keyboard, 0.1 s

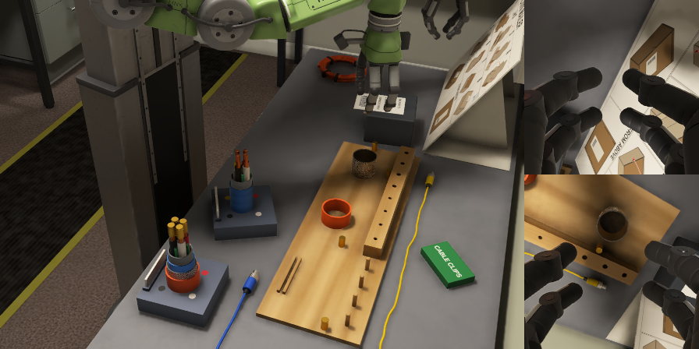R 223 626 1074, -1 100 0, -12 0 99, 52, tips 19 -34 147, 18 34 147, -18 34 147, -18 -34 147. L 447 651 1440, -1 100 0, 100 1 2, 15, tips 18 16 147, 18 -15 147, -18 -15 147, -18 15 147. Base. Camera 1626, 0 61 79, 100 0 0

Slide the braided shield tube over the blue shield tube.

R> a1 x1 L> a1 r1
